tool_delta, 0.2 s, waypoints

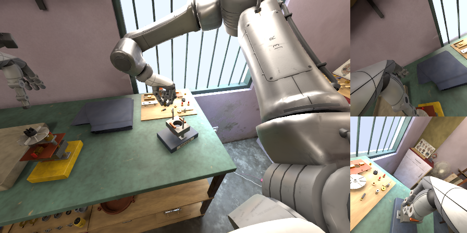R -44 328 473, 2 100 2, 96 -2 27, 1, tips 17 40 134, 25 52 135, 6 61 136, -11 46 60. L -445 221 364, 0 100 0, 46 0 -89, 104, tips 9 10 133, 25 -112 135, 6 -113 135, -11 -113 131. Base. Head -27 41. Camera 496, 0 65 76, 100 0 0

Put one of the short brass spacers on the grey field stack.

R479519483499498512499t499512496i501502500m500492496r500499501 L499501500500500500500 B500500500
